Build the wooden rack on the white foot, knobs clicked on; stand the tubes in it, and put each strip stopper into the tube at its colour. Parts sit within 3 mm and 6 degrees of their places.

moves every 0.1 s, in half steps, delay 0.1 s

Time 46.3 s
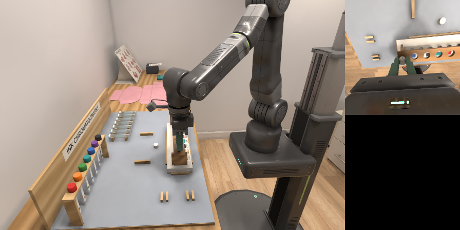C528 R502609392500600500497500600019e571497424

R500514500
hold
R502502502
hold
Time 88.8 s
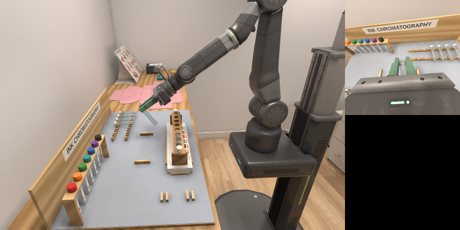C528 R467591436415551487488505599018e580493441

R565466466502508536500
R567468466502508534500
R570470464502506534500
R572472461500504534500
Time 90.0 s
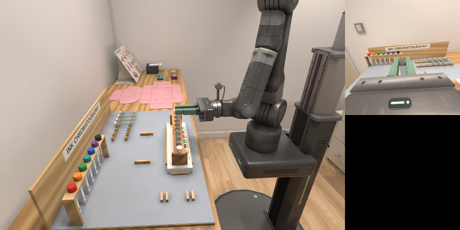C528 R499585419400500496496500600018e580494427

hold
hold
hold
R498502500
hold
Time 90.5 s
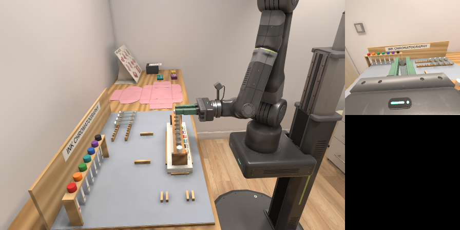C528 R499585419400500496496500600018e580494427

R498500502
hold
hold
R500500500
R500504500
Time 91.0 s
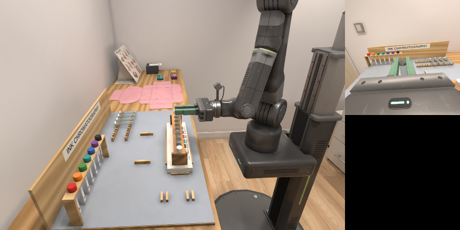C528 R499586419400500496496500600018e579494427

R500512500
R500520500
R500526500498500502500
R500538500
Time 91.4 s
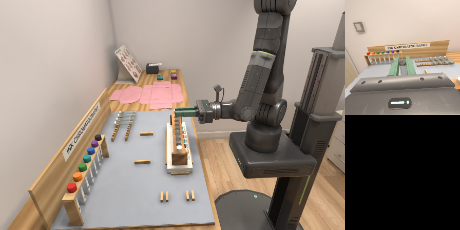C528 R499589419400500496496500600018e572497420

R500554500500500500500
R500558502
R500550502
R500540502
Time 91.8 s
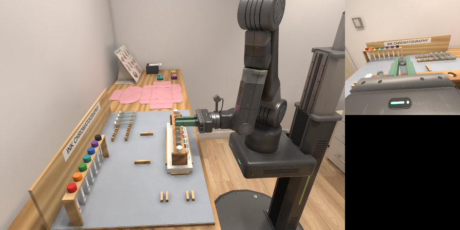C528 R499600419400500496496500600018e555510401

R502530502
R502520502
hold
hold
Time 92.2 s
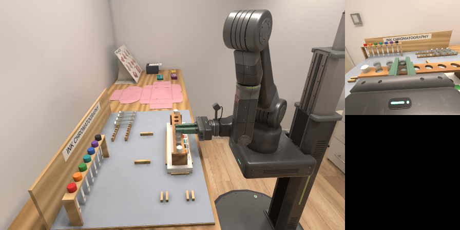C528 R499606419400499496496500600018e548517395

hold
R500502502500500498510
R500502502500500498506
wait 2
R500500502500500500500
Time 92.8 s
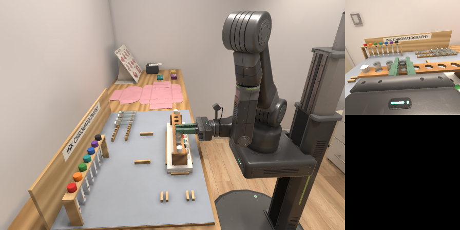C528 R499606419400500496496500600026e548517395

hold
R500488502
R500468502
R491454509500502496505
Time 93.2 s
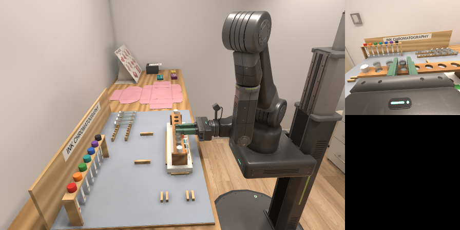C528 R499604419400499496496500600024e552512399

R474452519501504488500
R454464534502504480500
R433484546501502472500
R422500553502500466500
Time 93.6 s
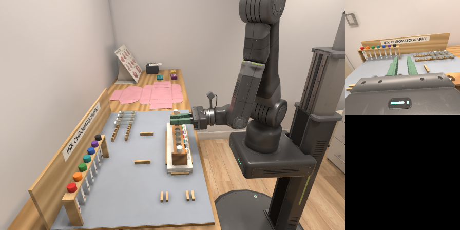C528 R491596424401511499499500600029e569497426

R420506554502498464500
R423510551500496462500
R427514547500494462500
R433516544498494462500
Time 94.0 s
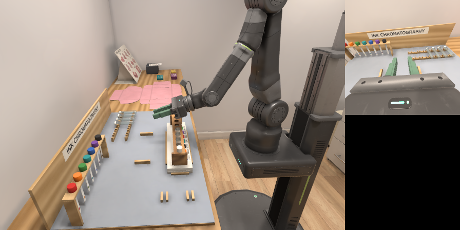C528 R473597436407537497496500600029e573494438

R436516542498494462500
R440516541498494464500
R444518541496494464500
R446520538496496462500
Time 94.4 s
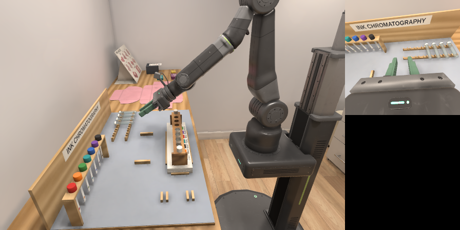C528 R459600445421561491492504600029e566496442

R450520538498498462500
R452518538500498464500
R452518536500498464500
R454518536500498464500
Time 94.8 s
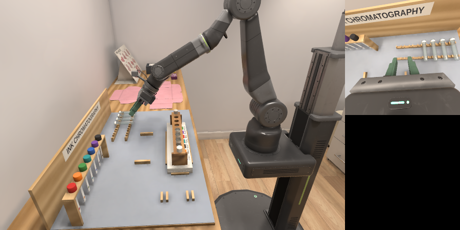C528 R447605454442580488491508599029e551502445

R454518536502500464500
R456518535504502465500
R456520535506502465500
R456520537508500465500
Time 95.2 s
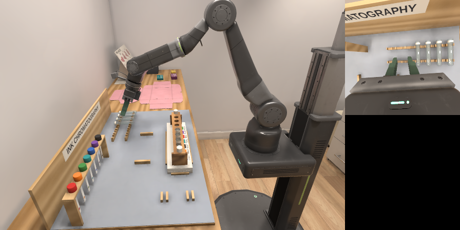C528 R436609462466594490494508599029e533512448

R454520538510500465500
R456526535510502469500
R458534533511502473500
R469538528508500479500
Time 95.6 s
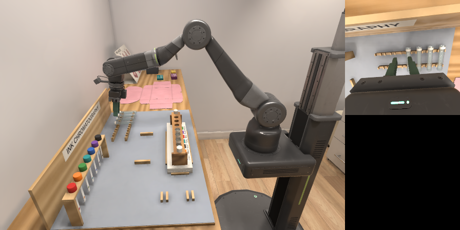C528 R426615470492600497496503600029e514530450

R483540514505500489500
R496530504
R500512500502500500500
hold
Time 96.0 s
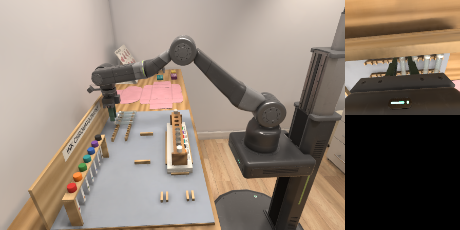C528 R422623473500600500497500600029e509537451

hold
hold
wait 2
R504496498
hold
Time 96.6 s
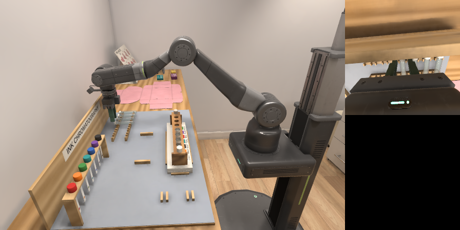C528 R422622473500600501497499600029e509537450

R504496500
hold
R502498500
R502502500
R502516498
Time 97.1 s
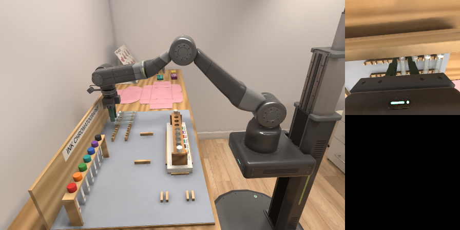C528 R422622473500600501497499600029e509537450

R502530498
R502532500
R502526500
R502514500
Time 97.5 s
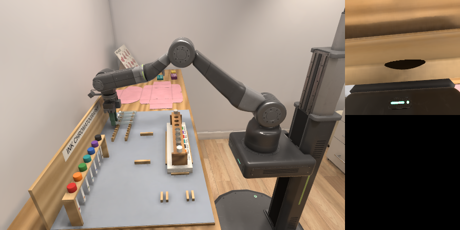C528 R422629473500600501497499600029e507539451

hold
hold
R502498500500500500471
hold
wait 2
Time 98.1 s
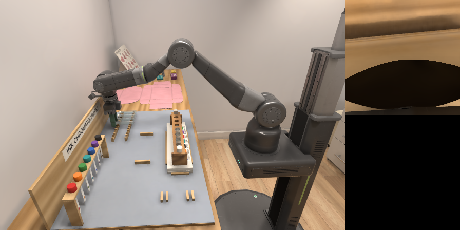C528 R422630473500600501497499600027e507540451

hold
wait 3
R504476498
R507454495498502502500
R521438488495500511500
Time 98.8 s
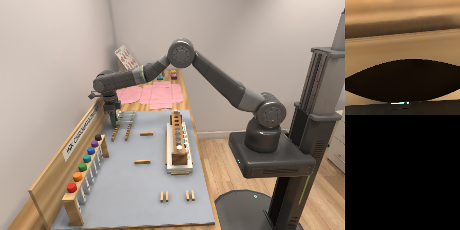C528 R423626473500600501497499600018e509537450

R534436478492498519500
R545440471491500527500
R552450466490500531500
R554458466490498533500
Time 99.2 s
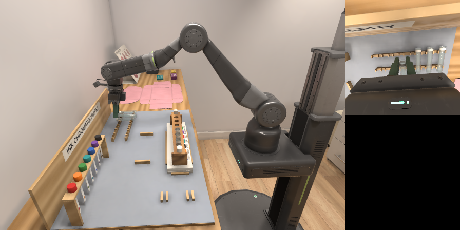C528 R430614468483598495496505600018e526518449

R552462466492498535500
R553464468494498535500
R553464468496498535500
R551466470498500534500
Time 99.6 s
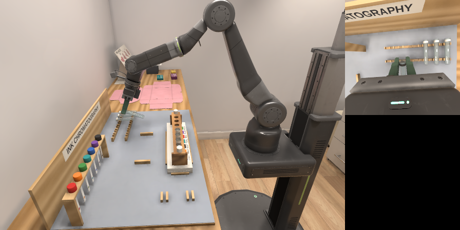C528 R442606460457590489493509599018e547504447

R551466470498500534500
R551466468500500536500
R553466468502502536500
R555468469502502534500
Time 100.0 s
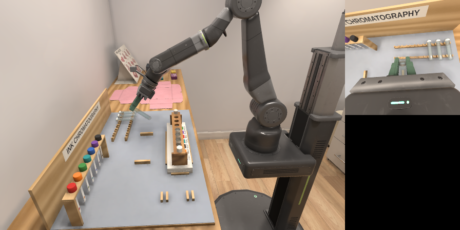C528 R453598453434575489491507599018e565496444

R555468469502504534500
R557468467500504536500
R559468467502504536500
R561468467502504536500
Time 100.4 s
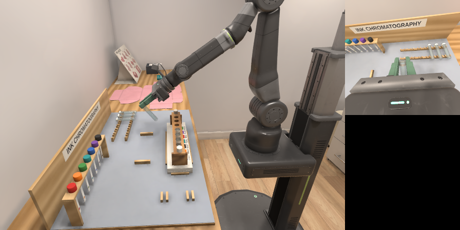C528 R465592446416554492492503600018e581493443

R562468465502506536500
R566468462500506536500
R570470462500504536500
R572472461500502536500
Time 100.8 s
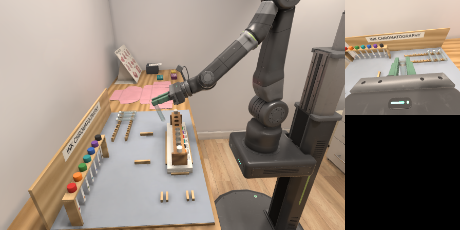C528 R480585438404529497497500600018e591491443

R574474461498500534500
R566488464497500530500
R555502469499498526500
R534518478500498516500
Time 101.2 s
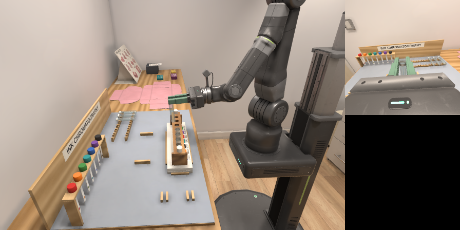C528 R496581430400506498498500600018e588492438

R515526488499498508500
R504520496
hold
hold
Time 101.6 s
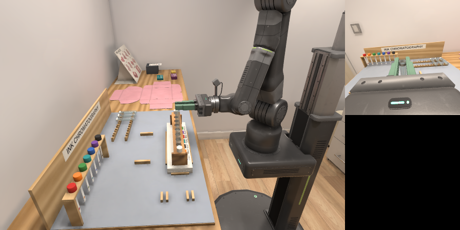C528 R499585428400500496496500600018e578494430

hold
hold
hold
R498502502
R496502502
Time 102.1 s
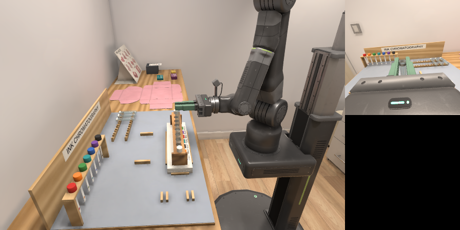C528 R499585428400500496496500600018e578494430

hold
hold
hold
R500508500502500500500
R500518500
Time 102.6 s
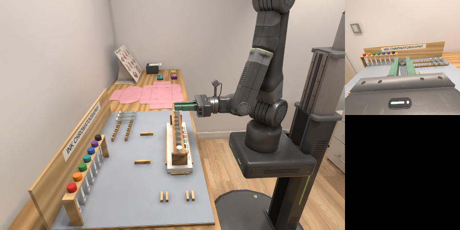C528 R499586428400500496496500600018e576495429

R500524500
R500530500
R500546500
R500558500502500502500
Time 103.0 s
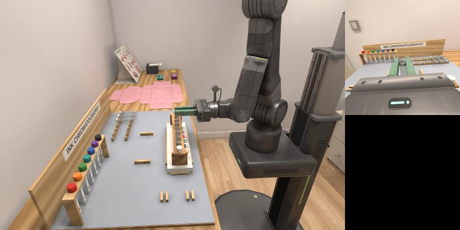C528 R499594428400500496496499600018e562501417

R500554500
R500544502
R502534504
R502526502
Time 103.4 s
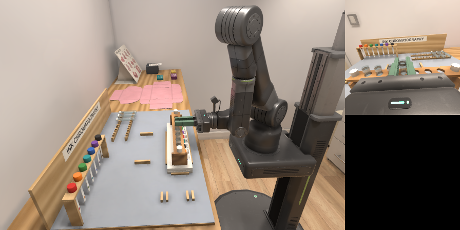C528 R499604428400499496496498600018e543516402

hold
R500502502
R500502502
hold
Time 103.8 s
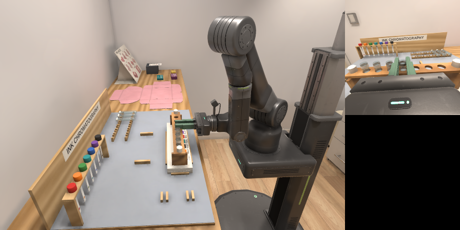C528 R499606428400499496496498600018e540520400

R500502500500500498510
R500502502500500498506
hold
hold
hold
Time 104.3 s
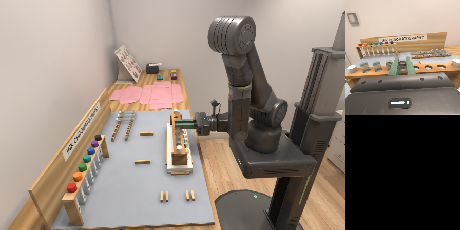C528 R499606428400499496496499600028e540520400

hold
R502494500
R500478502
R496460504500500498505
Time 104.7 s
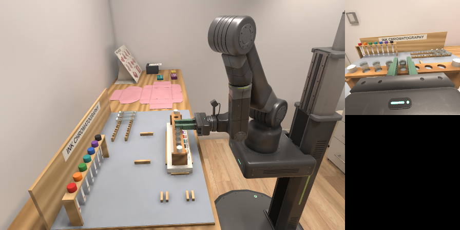C528 R498605428400500496496498600024e543516402

R484452516499504494500
R465456528501506488500
R442474541501506476500
R425492551502506468500
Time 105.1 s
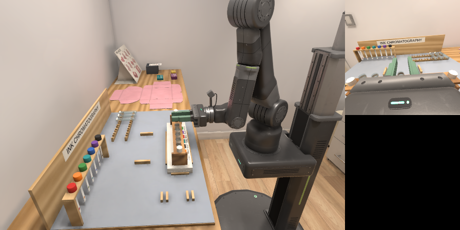C528 R492596432400507499499498600029e564498426

R420504556502504464500
R422510553502500462500
R425512551500498462500
R431514548500498462500
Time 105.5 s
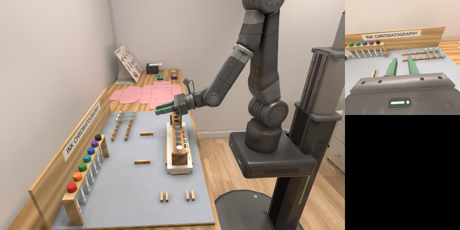C528 R475597444406533501500497600029e573494439

R437516544500496464500
R440518541498494464500
R442520541496496462500
R446518540496496462500
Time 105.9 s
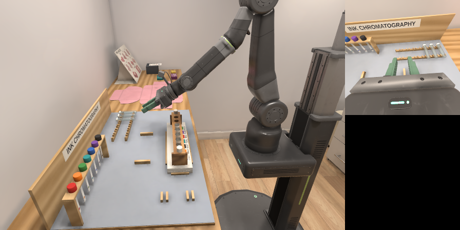C528 R460600454419558497496499600029e566496443

R448518540498496462500
R450518538498498462500
R452520536498498464500
R454518536498498464500
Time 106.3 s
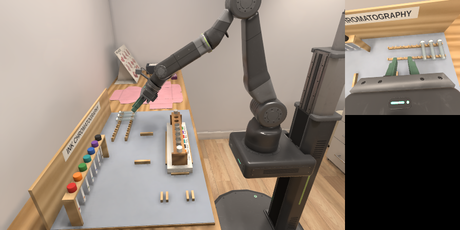C528 R448604462438579494494503600029e553501447

R454518536500500464500
R454518536502500464500
R456520535502500464500
R456520537504500463500
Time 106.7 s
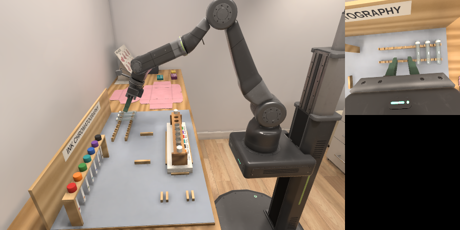C528 R437608471463593493495505600029e535511451

R454520538506502465500
R452522538506502467500
R456530535506500469500
R463538532507500475500
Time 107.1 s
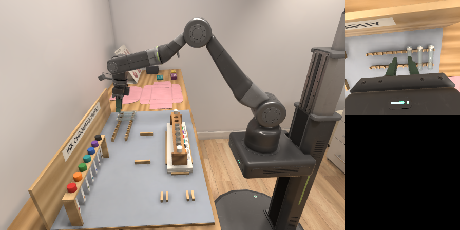C528 R427614479489599497496502600029e515530455

R476540519504502485500
R491536507503500494500
R498520502502500498500
hold
